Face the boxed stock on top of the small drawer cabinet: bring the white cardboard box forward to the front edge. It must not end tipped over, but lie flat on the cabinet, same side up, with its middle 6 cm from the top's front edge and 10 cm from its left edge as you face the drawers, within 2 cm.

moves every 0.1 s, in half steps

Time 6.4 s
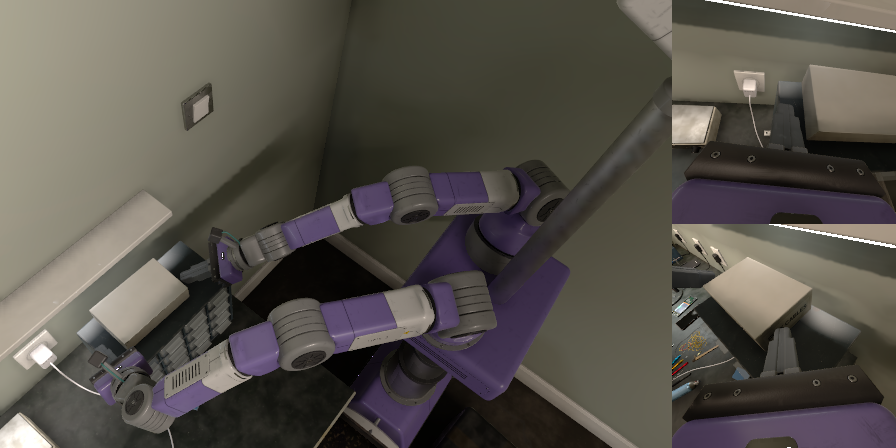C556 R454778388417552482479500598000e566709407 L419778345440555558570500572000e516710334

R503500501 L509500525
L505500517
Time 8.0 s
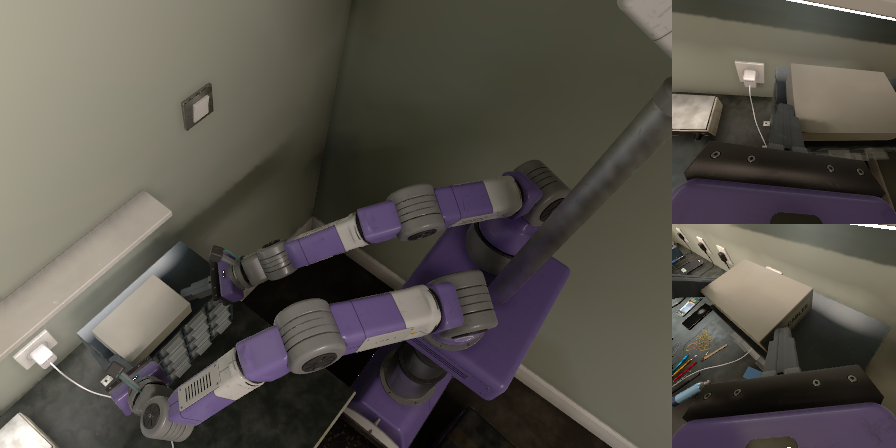C556 R455778377417552483480500598000e569711399 L427778340439555558569501572000e518703330

R499500487 L502500505
hold
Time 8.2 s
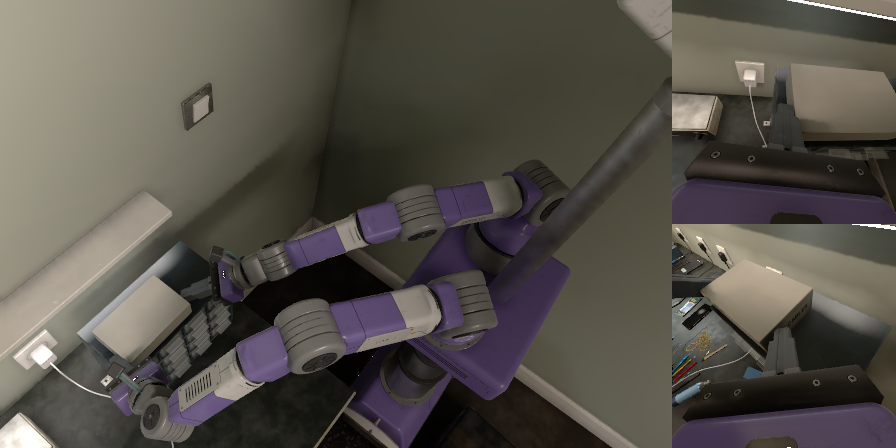C556 R455778377417552483480500598000e569711399 L427778340439555558569501572000e519703330

hold
R507500497 L498500501
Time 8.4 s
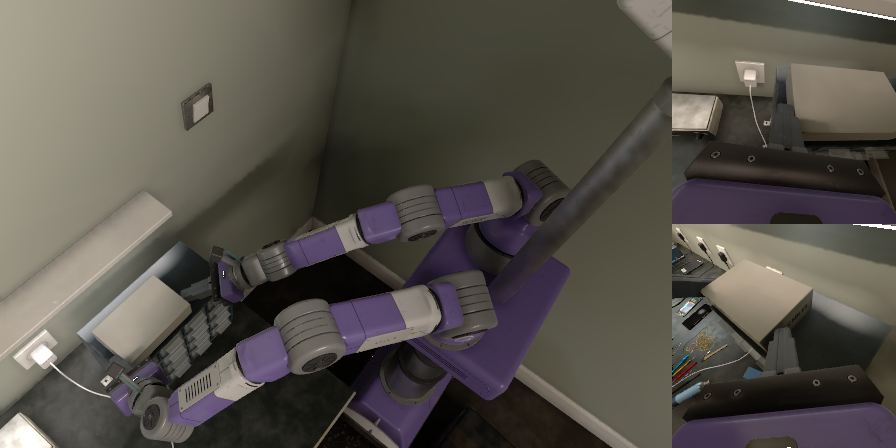C556 R456778377416552483479500598000e569711398 L427778339440555558569500572000e519703330

R516496506 L496496491
R530486519e518458481 L508482473
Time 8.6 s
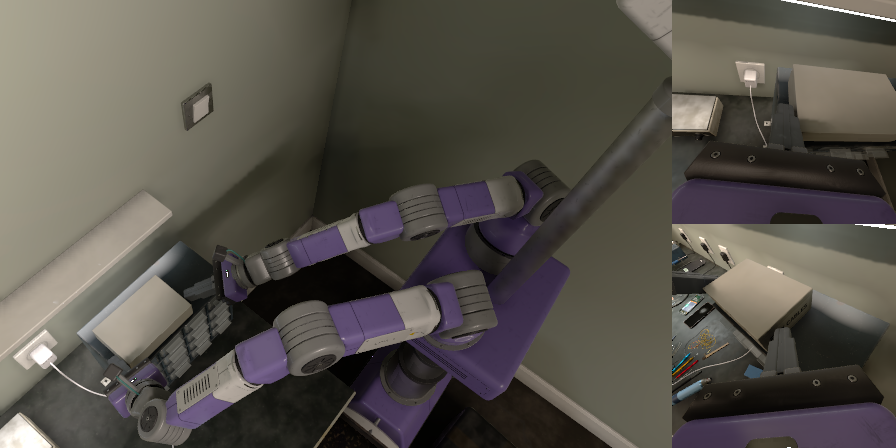C556 R458778378417552482479500598000e569708398 L427777338440555559570500571000e518704330

R548476529500500500540e531442467 L527468462500500500540
R561464525500500500540e540436458 L546456465500500500540
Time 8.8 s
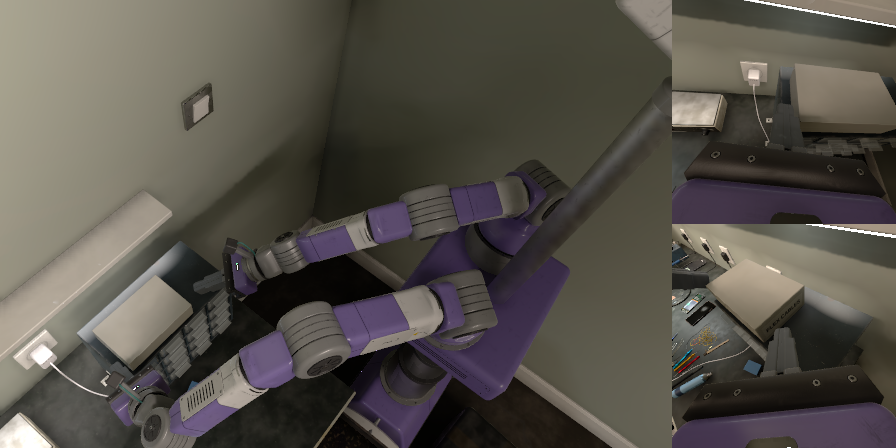C556 R464775381416552482479500598000e573702394 L431773334440555559570500572000e520700328

R567456523500500500540e549438452 L558452472500502500540
R567448518500500500540e552436459 L563450479500502500540
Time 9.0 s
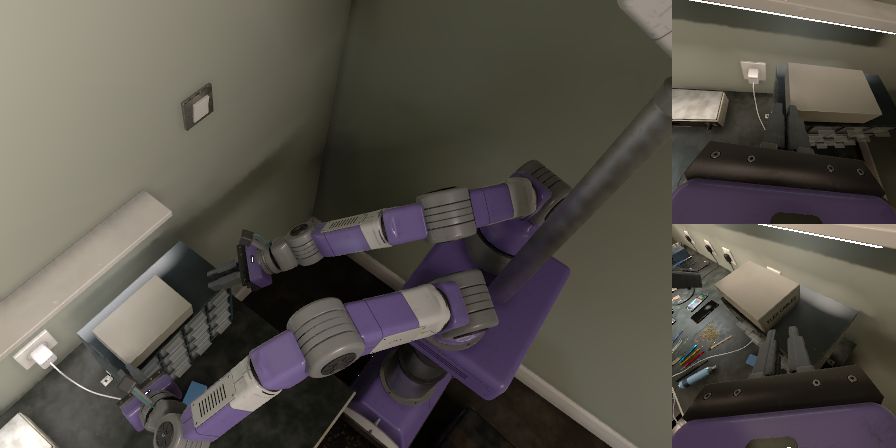C556 R471769384416552482478500598023e578695389 L437768331440554559570500571015e524693327

R563446514500500500540 L563450483500500500540
R556446508500502500540 L556452488500500500540
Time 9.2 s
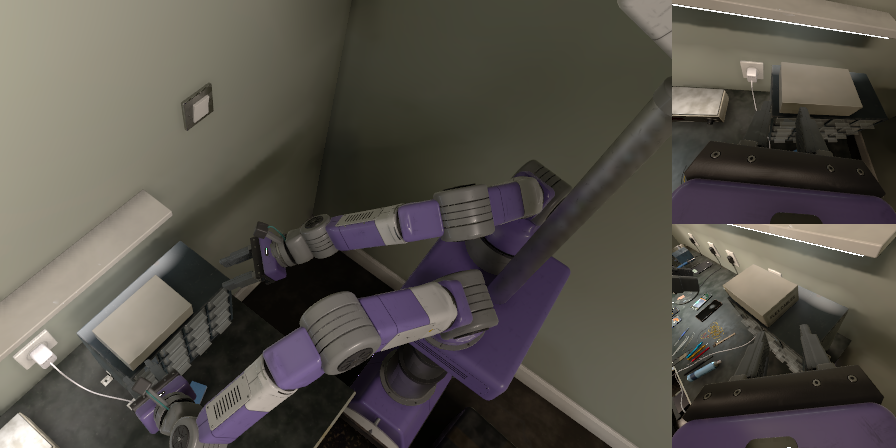C556 R478763385416552482479500598052e584688386 L444762329440554558570500572043e528685326

R548450505500502500540 L549456492500500500540
R537460504502500499535 L539464494502500499540
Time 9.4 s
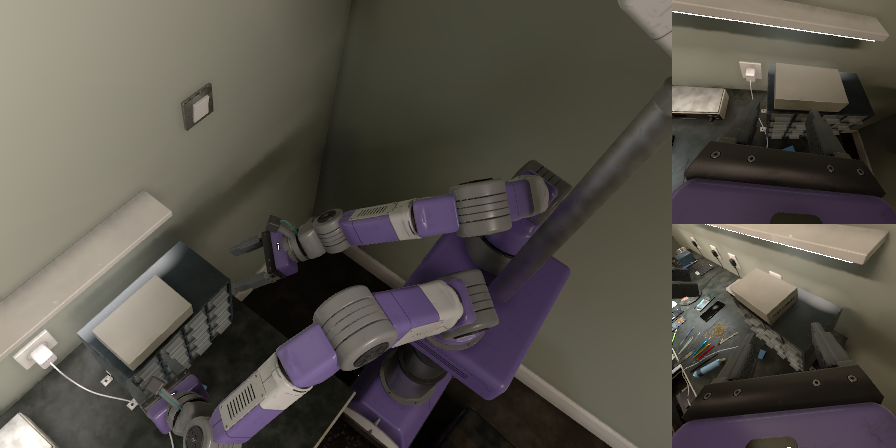C556 R483758386416552482479500598081e589682385 L450757329439554558570501572072e533679326

R525470502 L529474496501502497529
R512482501 L514486498499502498500
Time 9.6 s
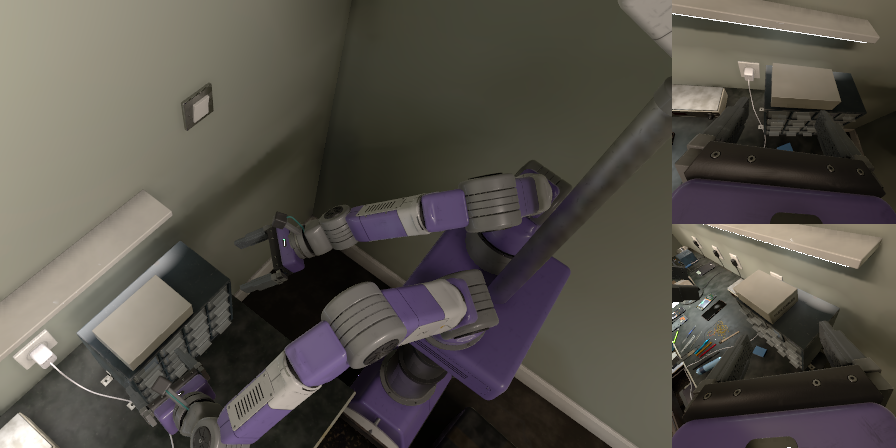C556 R486755386416552482479499598094e592678385 L452755328440555559570500571094e535676326

hold
hold
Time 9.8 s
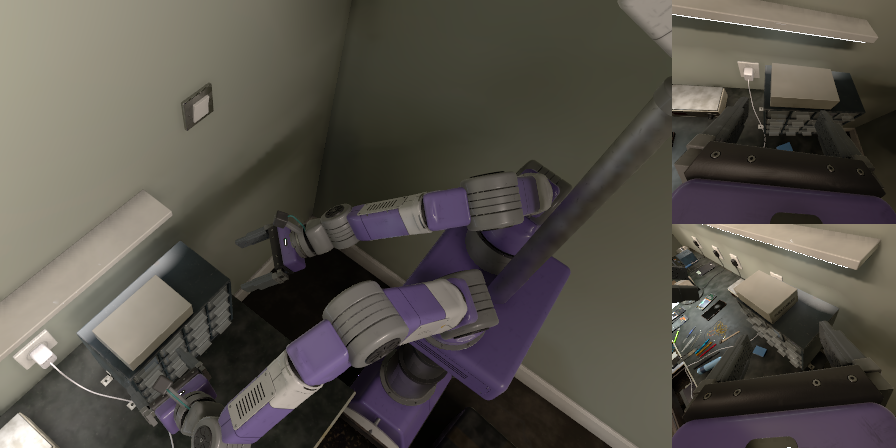C556 R486755386416552482479499598094e592677385 L452755328440555559570500571094e536675326

hold
hold
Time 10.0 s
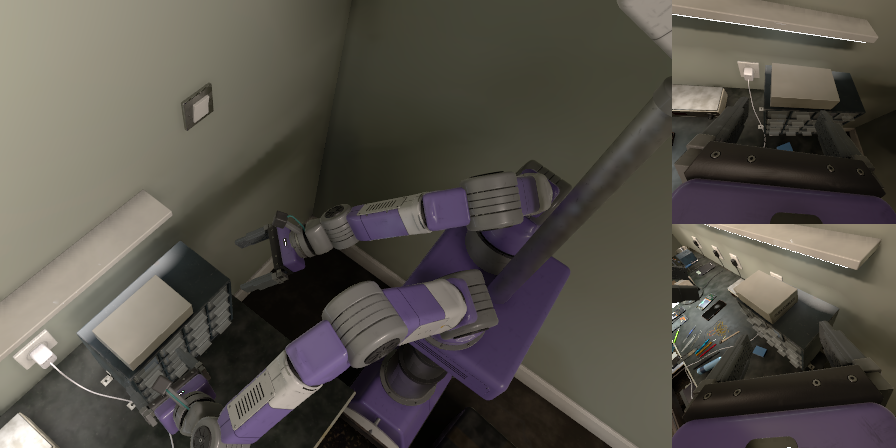C556 R485755386416552482479499598094e592678385 L452755328440555559570500571094e536675326

hold
hold
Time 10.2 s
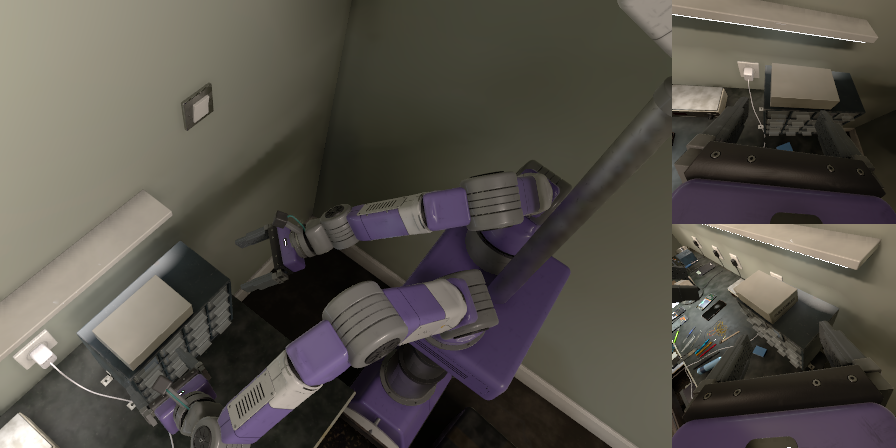C556 R486755386416552482479499598094e592678385 L452755328440555559570500571094e536675326

R500500500
hold
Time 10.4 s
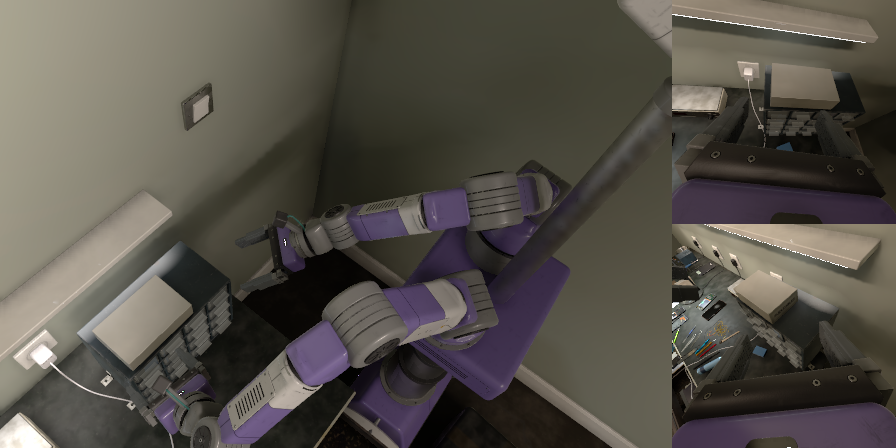C556 R485755386416552482479499598094e592678385 L452755328440555559570500571094e536675326

hold
hold
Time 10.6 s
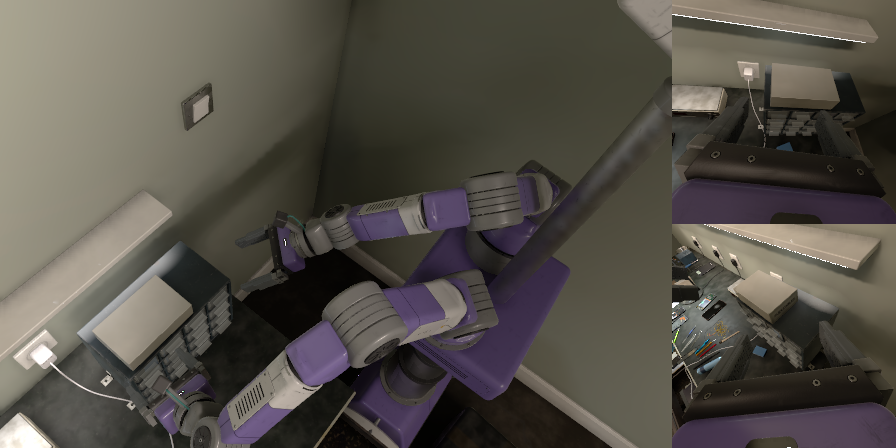C556 R486755386416552482479499598094e592678385 L452755328440555559570500571094e536675326

done
